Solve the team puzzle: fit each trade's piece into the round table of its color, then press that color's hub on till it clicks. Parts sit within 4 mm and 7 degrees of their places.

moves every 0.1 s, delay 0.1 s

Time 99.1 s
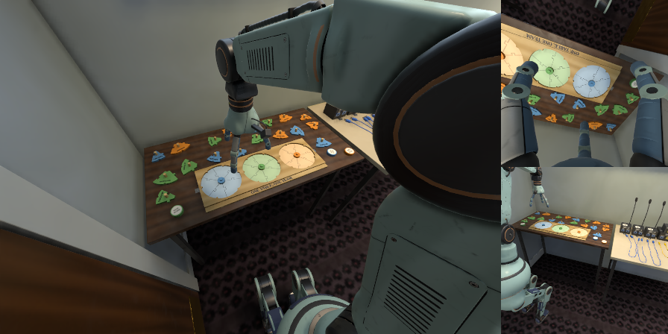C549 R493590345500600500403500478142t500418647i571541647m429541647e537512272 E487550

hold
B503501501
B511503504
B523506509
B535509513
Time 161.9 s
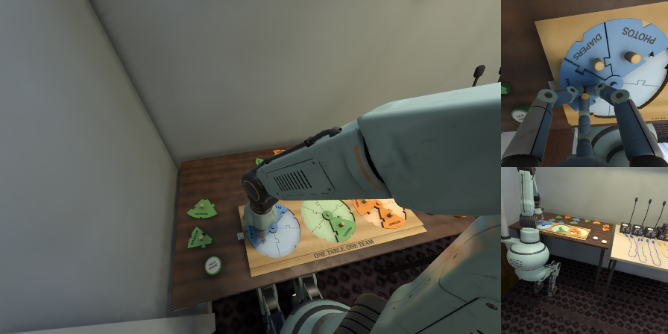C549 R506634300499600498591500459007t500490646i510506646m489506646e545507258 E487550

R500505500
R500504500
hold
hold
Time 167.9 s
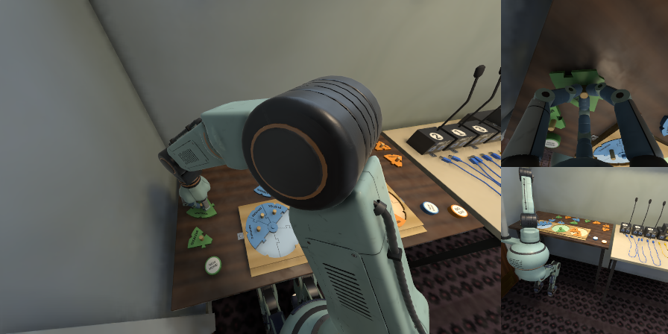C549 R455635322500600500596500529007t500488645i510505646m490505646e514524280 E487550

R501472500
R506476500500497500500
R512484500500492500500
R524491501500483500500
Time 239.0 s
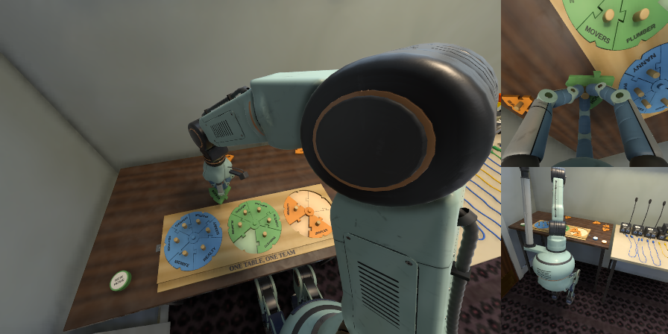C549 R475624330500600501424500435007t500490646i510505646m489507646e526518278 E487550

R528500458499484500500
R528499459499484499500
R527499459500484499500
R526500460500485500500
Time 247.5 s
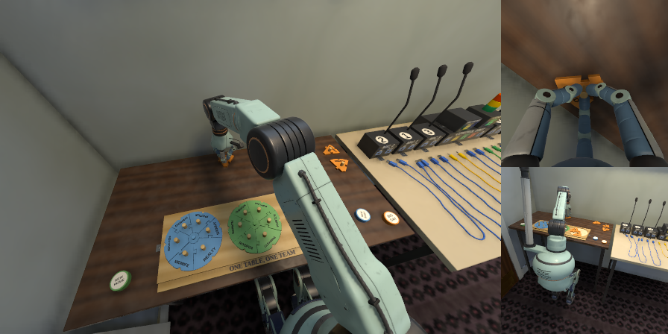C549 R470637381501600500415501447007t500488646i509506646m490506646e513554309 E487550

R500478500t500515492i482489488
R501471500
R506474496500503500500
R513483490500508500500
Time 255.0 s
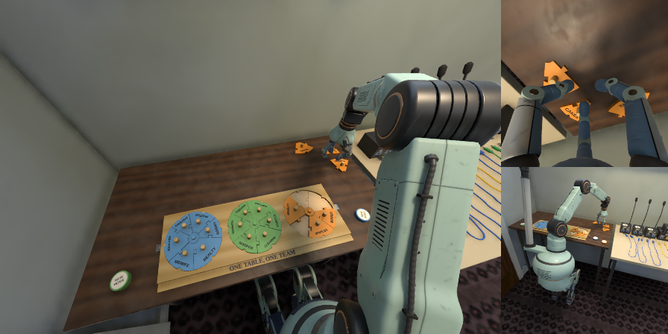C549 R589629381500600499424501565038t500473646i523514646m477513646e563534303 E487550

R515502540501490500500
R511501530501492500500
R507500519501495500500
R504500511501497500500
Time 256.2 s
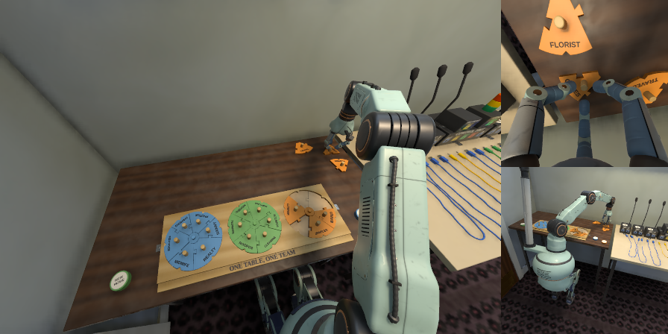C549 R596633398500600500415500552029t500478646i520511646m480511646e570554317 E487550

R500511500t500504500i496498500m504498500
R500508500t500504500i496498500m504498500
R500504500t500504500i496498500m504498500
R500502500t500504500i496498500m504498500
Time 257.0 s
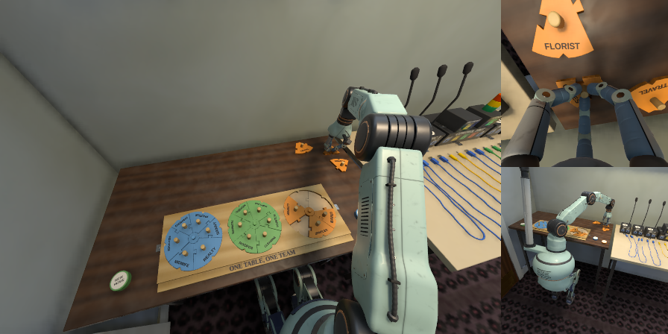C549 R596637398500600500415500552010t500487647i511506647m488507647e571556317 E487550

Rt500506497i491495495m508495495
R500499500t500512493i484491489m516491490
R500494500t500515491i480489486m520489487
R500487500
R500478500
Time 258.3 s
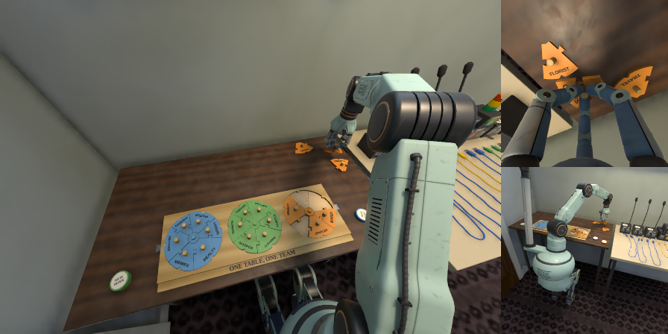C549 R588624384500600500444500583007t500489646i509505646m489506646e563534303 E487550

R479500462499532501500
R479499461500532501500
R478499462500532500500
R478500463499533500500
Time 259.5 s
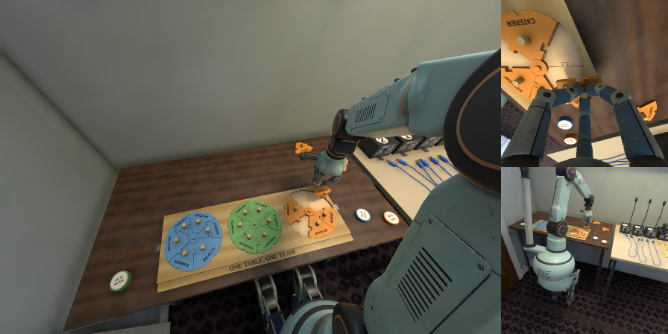C549 R562624337500600501572499570007t500489646i509505646m489506646e549510268 E487550

R479500462499533500500
R479500463499532500500
R480500464499531501500
R481500467500529501500
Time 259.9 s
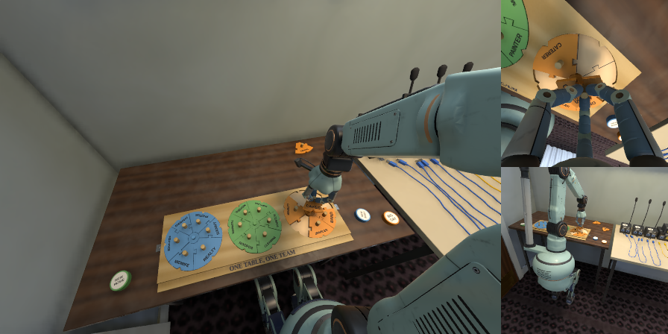C549 R552624320500600500596500529007t500489646i509505646m490506646e547506254 E487550

R484500472500525500500
R489503480499517500500
R494507489499510501500
R497513496
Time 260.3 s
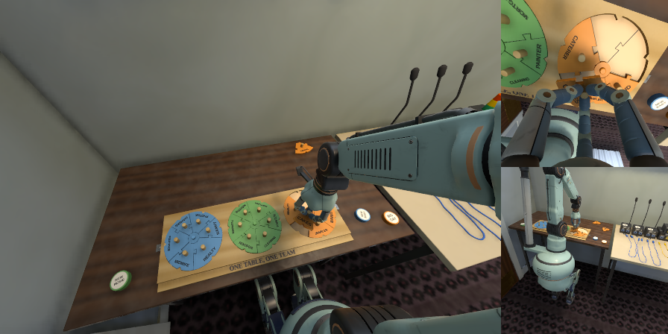C549 R546625308500600500600500494007t500489646i509505646m489506646e548505243 E487550

R499517499
R500514501
R500509500
R500504500i482490488m519488487
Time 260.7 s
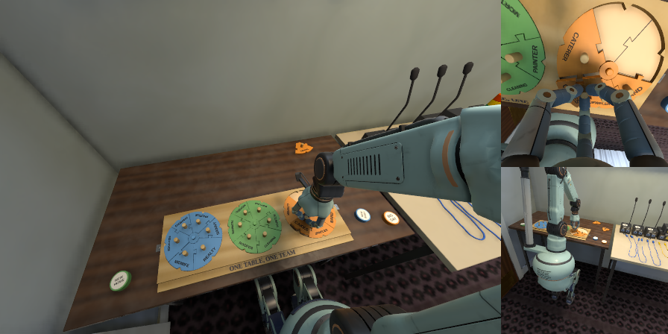C549 R545631307500600500599500490007t500489646i509505646m489506646e548505247 E487550

R500502500
hold
hold
hold
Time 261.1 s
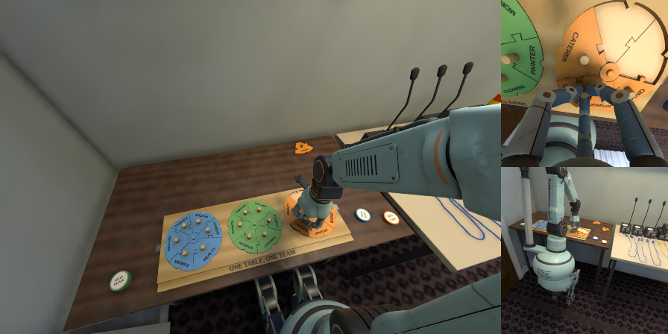C549 R545632307500600500599500490007t500489646i509505646m489506646e548505249 E487550

R500500500499499499500
hold
R501501500499498499500
hold
R500502500
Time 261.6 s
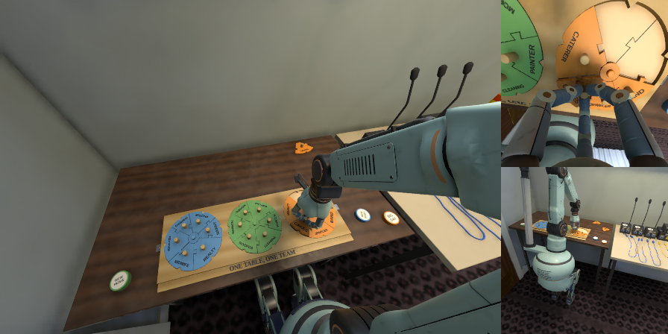C549 R545632307501600499600499492007t500489646i509505646m489506646e548505249 E487550

R500504500
R500505500
R500505500
R500505500
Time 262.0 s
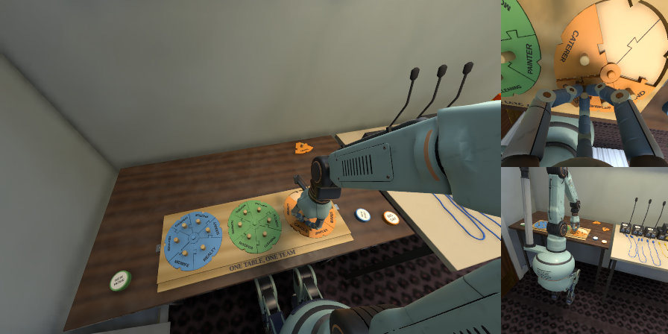C549 R545634307501600499600499492007t500489646i509505646m489506646e547506251 E487550

R500505500
R500503500
hold
hold
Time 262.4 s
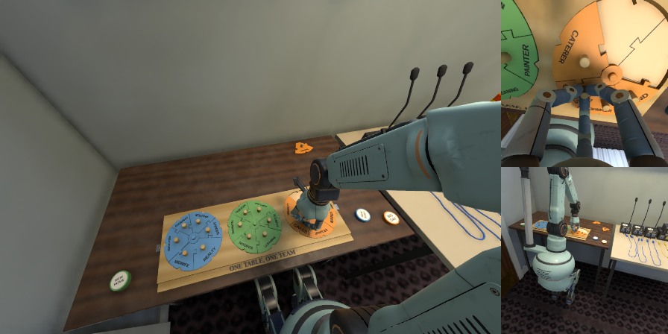C549 R545635307501600499600499492007t500489646i509505646m489506646e547506253 E487550

Rt500510495i486493492m515491491
Rt500504498i495497497m505497497
Rt500499500i501500500m499500500
Rt500497500i502501500m498501500
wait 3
Rt500501500
hold
hold
R500496500t500489500i511506500m490506500
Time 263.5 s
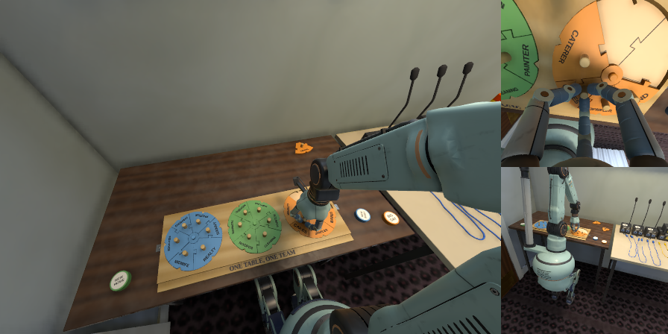C549 R545636307501600499600499492012t500486646i512507646m487507646e547506253 E487550

R500491500t500488500i511507500
R500485500t500490501
R501482501t500495501
R504485505m498501501
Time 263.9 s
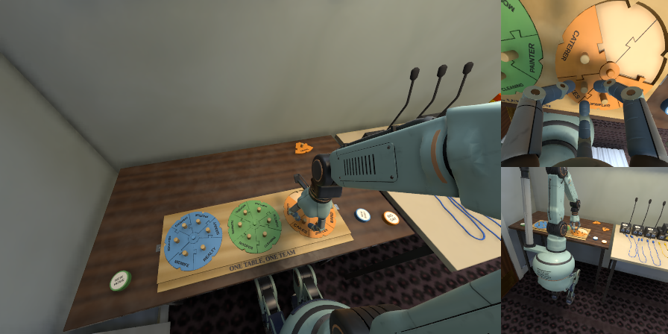C549 R545631307501600499600499492035t500475646i522513646m478513646e548505249 E487550

R509490510499501500500t500499500
R517495521500502500500
R525500530500503500500
R530502535500504500500
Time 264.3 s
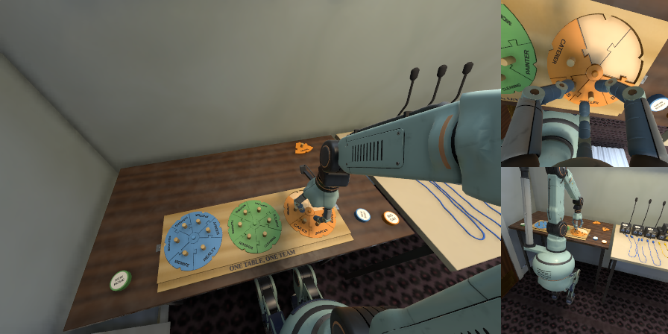C549 R551627314501600498600499490037t500473647i523513646m477513647e547505249 E487550

R532502537501504500500
R533502538501504500500
R533502539501504499500
R533502539501504499500
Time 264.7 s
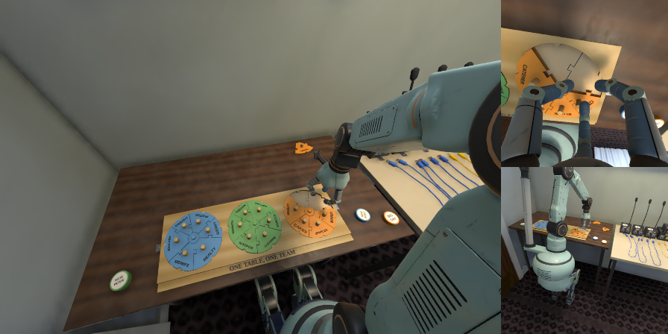C549 R564628329500600498599500484037t500473647i523513646m477513647e549509264 E487550

R533502539501504499500
R533503539501504500500
R533502538501504500500
R532502538501504499500
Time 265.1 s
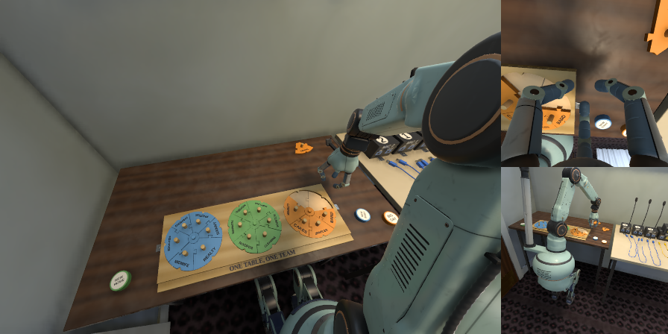C549 R579629346499600499598500478037t500473647i523513646m477513647e554515279 E487550

R532502539501504499500
R532502538501504500500
R532502537501504500500
R529502533501504500500
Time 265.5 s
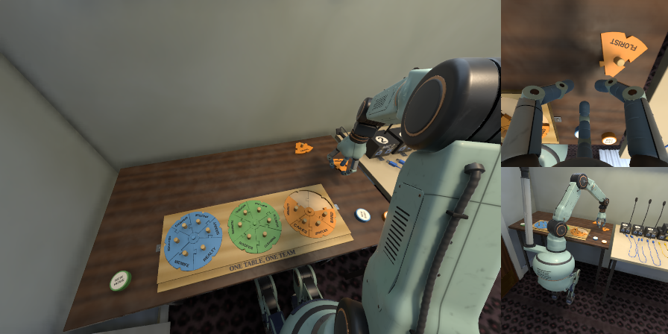C549 R594629365499600499596500471037t500473647i523513646m477513647e564527295 E487550

R524502528501503500500
R516501519501502499500
R509500511
R504500505
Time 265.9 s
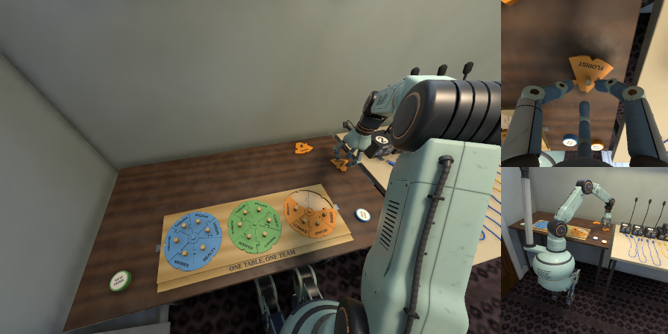C549 R602630374500600500595500468037t500473647i523513646m477513647e569533301 E487550

hold
hold
hold
R500502500t500505500i497498501m505497500
R501505500
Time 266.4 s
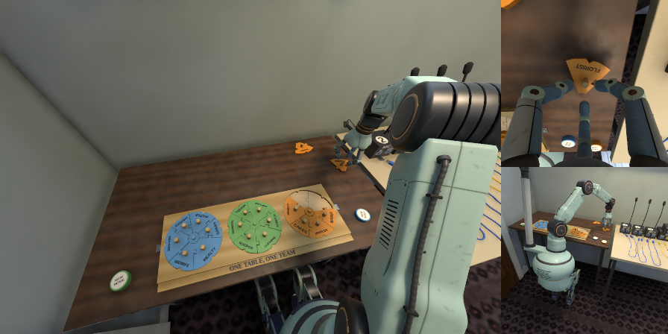C549 R602630374500600500595500468037t500473647i523513646m477513647e569534302 E487550

R501509500t500505500i496498500m505497500
R501511500t500505500i495497500m505497500
R500512500t500505500i495497500m505497500
R500512500t500505500i495497500m505497500
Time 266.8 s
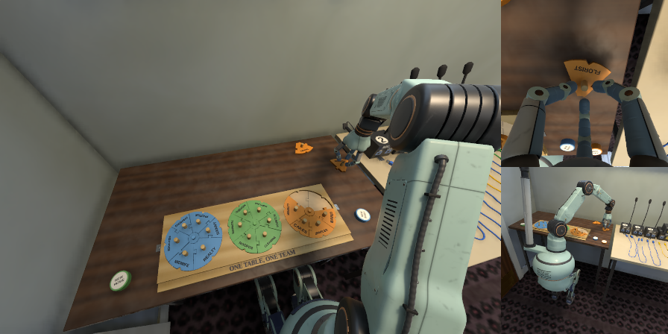C549 R603634375500600500595500468024t500480647i518511647m483510647e570535303 E487550

R500509500t500505500i495497500m505497500
R500505500t500505500i495497500m505497500
Rt500505500i495497500m505497500
Rt500505500i495497499m506497499
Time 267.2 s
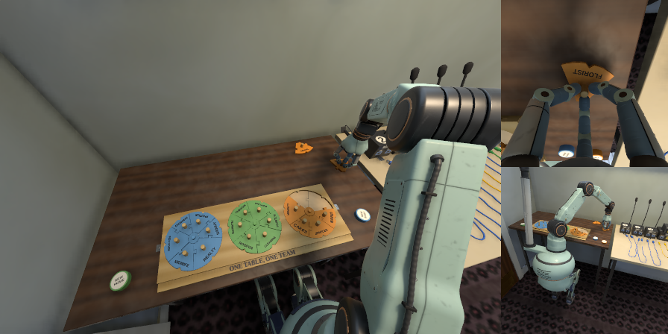C549 R603637374500600500595500468013t500486647i513508647m488507647e570536304 E487550

R500500500t500503499i496497498m505497498
Rt500508495i488493493m512493492
Rt500514491i481489487m519489486
Rt500516491i479488486m521488485
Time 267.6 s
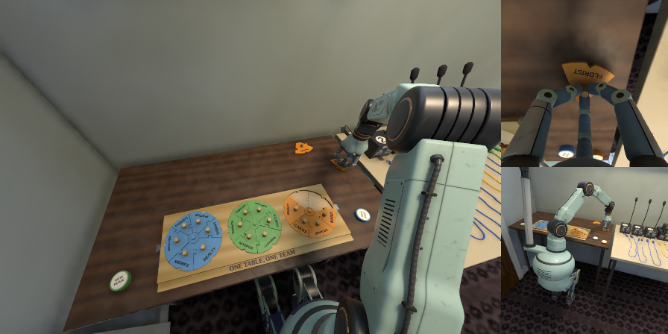C549 R603637374500600500595500468009t500488647i511507647m490506647e570536304 E487550

R500499500m520489486
R500494500
R500487500
R500478500
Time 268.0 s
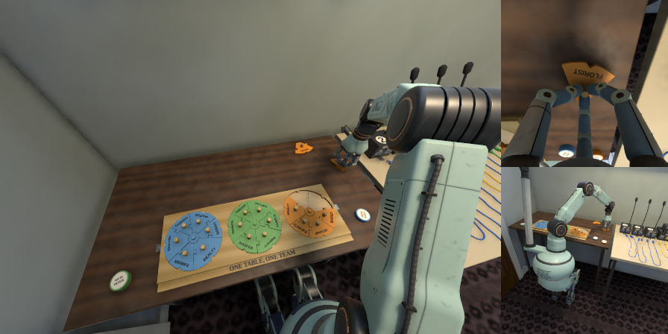C549 R603636374500600500595500468007t500489646i511506647m491505646e570536303 E487550

R499472499
R495475495
R489483491500499500500
R478492482500496500500
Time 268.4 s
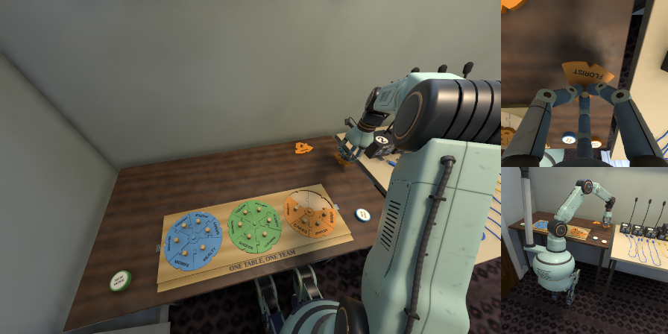C549 R602626374500600500595500468007t500489646i511506647m491505646e568532300 E487550

R469498474499495500500
R462499468499494500500
R460499466500494501500
R459500465500494501500
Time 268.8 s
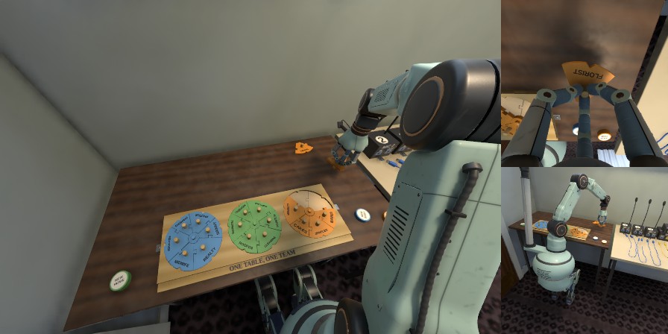C549 R590624363501600500597499475007t500489646i511506647m491505646e561523291 E487550

R459500466499493500500
R460500467499493500500
R459500466499494501500
R459499465500494501500
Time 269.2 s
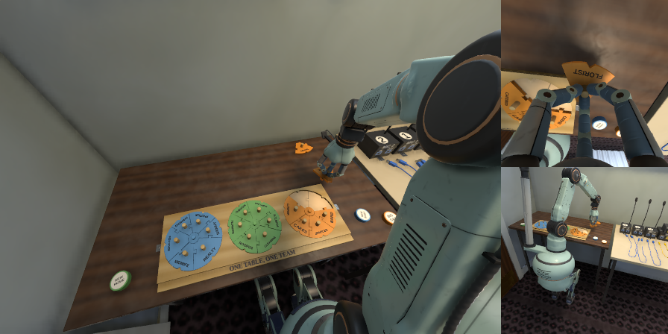C549 R570624347501600500599500486007t500489646i511506647m491505646e551513275 E487550

R460499466500494501500
R465500470499494501500
R471501475499495500500
R479503483499497500500
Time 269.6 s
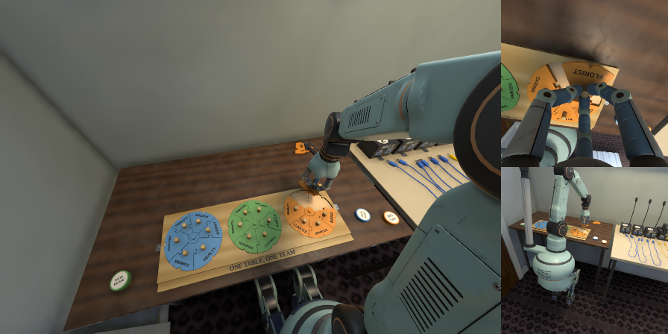C549 R555624334500600501600500494007t500489646i511506646m491505646e548509265 E487550

R488507490500498501500
R495513496
R498516499
R500514500
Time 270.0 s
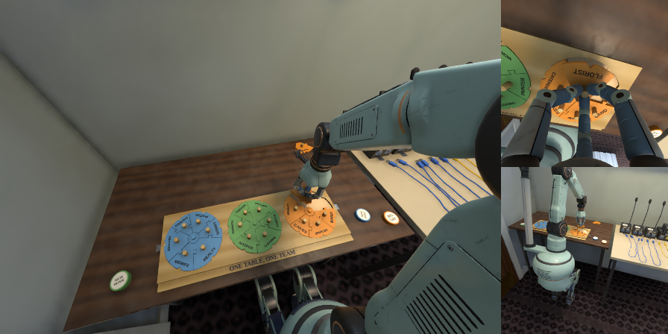C549 R549627329500600501600500498007t500489646i511506647m491505646e547508262 E487550

R500510500
R500505500
hold
hold
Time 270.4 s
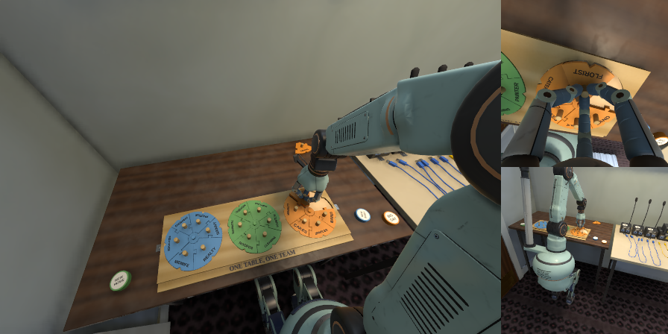C549 R549632329500600500600500498007t500489646i511506646m491505646e547509266 E487550

hold
R501501500500499499500
R501501500501498498500
R500503500
R500504500
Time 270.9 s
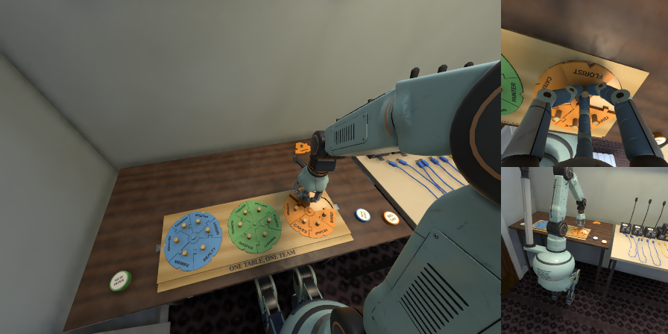C549 R549632329501600501600499499007t500489646i511506646m491505646e547509266 E487550

R500505500
R500505500m519490487
R500505500
R500505500
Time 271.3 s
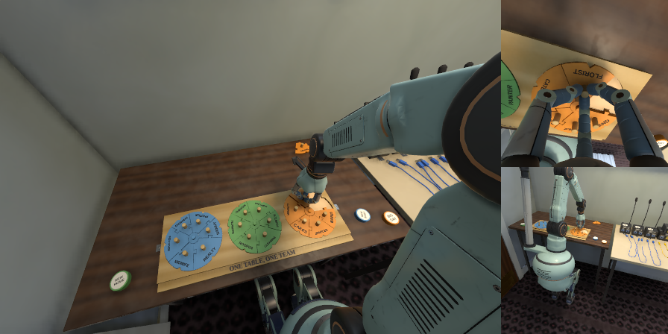C549 R549635329501600501600499499007t500489646i511506647m491505646e547510267 E487550

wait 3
Rt500511494i484491490m515492491
Rt500504498i494497497m505497497
Rt500499500i501500500m499501500
Rt500497500i503502500m497502500
Rt500497500
